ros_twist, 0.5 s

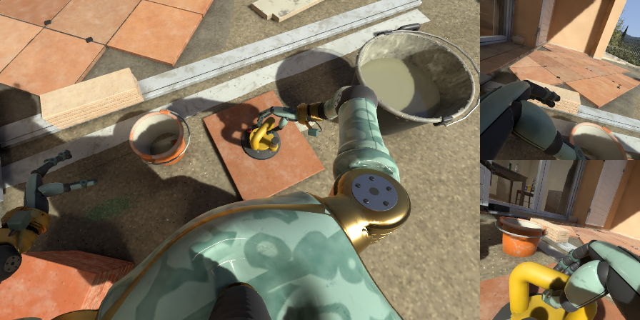R 382 -256 116, -2 64 -76, 84 42 34, 26, tips 13 22 104, 17 62 105, 3 60 105. L 397 229 292, 36 -79 -49, -91 -40 -2, 81, tips 13 10 103, 18 -89 104, 3 -89 105. Camera 103 -25 738, 32 -16 -93, -44 -90 0

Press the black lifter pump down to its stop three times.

right_twist: {linear: {x: -0.027, y: -0.014, z: 0.052}, angular: {x: 0.00, y: 0.00, z: 0.00}}
right_gripper: {position: 0.037}
right_thumb: {thumb_x: 0.000, thumb_y: -0.013, thumb_z: 0.000}
right_index: {index_x: 0.000, index_y: 0.001, index_z: 0.000}
right_middle: {middle_x: 0.000, middle_y: 0.004, middle_z: 0.001}
left_twist: {linear: {x: 0.000, y: 0.000, z: 0.000}, angular: {x: 0.00, y: 0.00, z: 0.00}}
left_gripper: {position: 0.081}
left_thumb: {thumb_x: 0.000, thumb_y: 0.000, thumb_z: 0.000}
left_index: {index_x: 0.000, index_y: 0.000, index_z: 0.000}
left_middle: {middle_x: 0.000, middle_y: 0.000, middle_z: 0.000}
